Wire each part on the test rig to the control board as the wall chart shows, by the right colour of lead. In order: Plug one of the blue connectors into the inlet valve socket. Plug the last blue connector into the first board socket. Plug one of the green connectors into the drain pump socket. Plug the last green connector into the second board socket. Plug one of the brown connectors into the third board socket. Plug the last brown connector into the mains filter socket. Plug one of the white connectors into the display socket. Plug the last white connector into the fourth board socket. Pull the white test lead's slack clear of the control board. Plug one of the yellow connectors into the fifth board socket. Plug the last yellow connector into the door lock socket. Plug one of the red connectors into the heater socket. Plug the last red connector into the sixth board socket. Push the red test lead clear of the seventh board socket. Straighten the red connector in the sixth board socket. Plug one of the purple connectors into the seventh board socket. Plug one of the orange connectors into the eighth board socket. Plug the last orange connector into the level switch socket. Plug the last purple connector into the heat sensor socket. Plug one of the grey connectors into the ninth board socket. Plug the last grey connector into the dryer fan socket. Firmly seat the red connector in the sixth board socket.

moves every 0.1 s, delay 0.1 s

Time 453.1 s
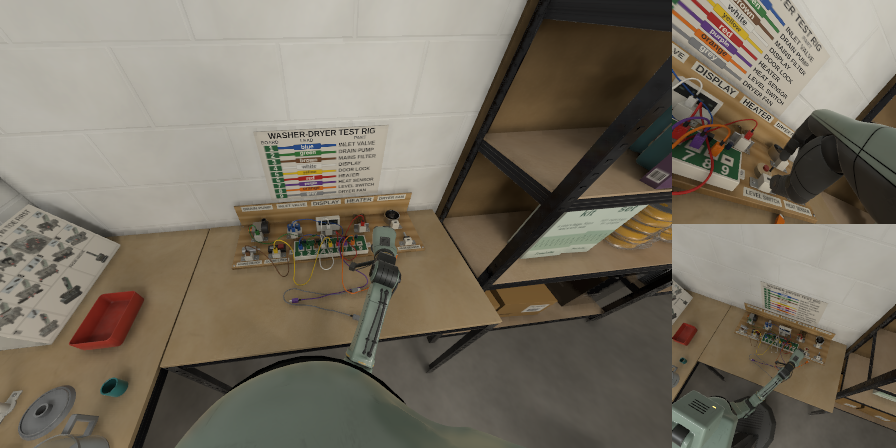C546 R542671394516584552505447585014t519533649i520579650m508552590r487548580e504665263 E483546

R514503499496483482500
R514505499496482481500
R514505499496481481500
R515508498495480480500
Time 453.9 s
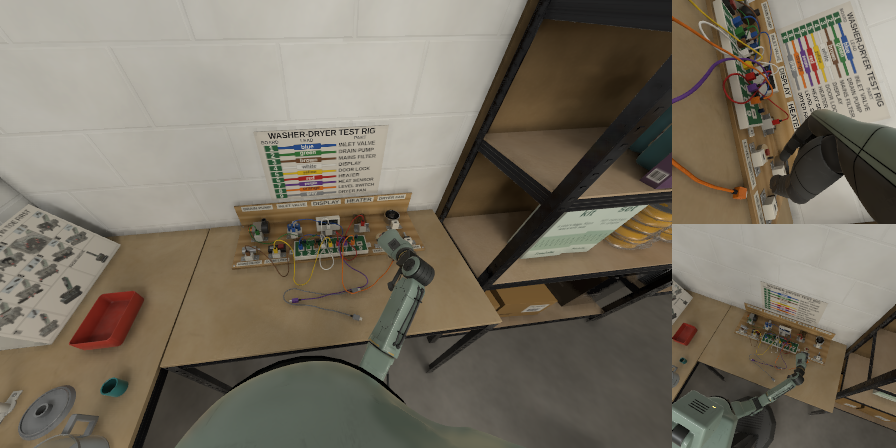C546 R556677393535574557431479569014t519533649i520579650m508552590r487548580e515661273 E483546

R510519499495484483500
R506516499497491490500
R503514499499497497500
R501508499
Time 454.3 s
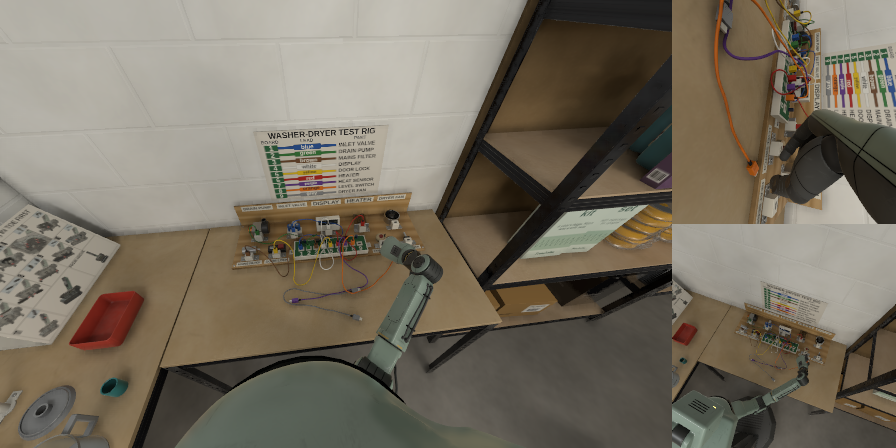C546 R560684392538569561416498554014t519533649i520579650m508552590r487548580e517660275 E483546

R500503500
hold
hold
hold
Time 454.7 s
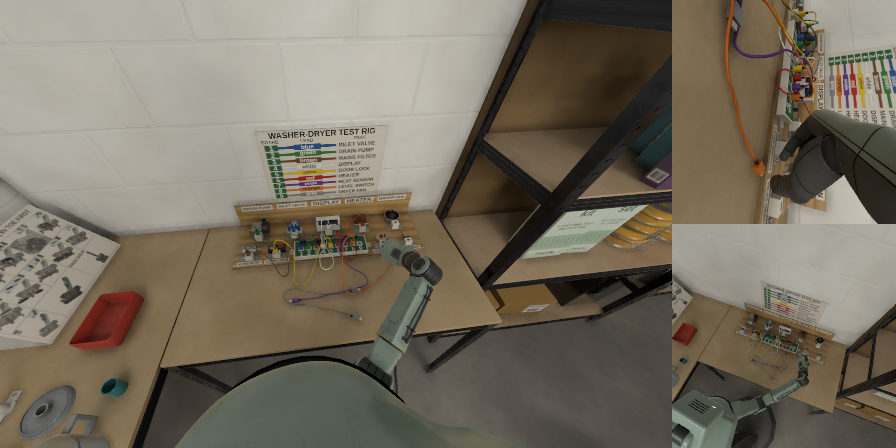C546 R560686392538570561416498555014t519533649i520579650m508552590r487548580e517660275 E483546

R501508501
R502517502
R502520503
R502518503
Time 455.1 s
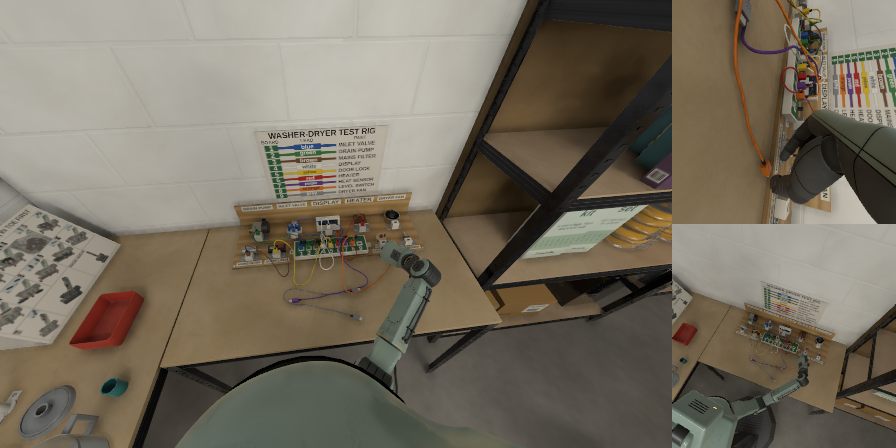C546 R561692393538570561416498555014t519533649i520579650m508552590r487548580e517660275 E483546

R501514502
R501509501
R500504500500499500500
hold
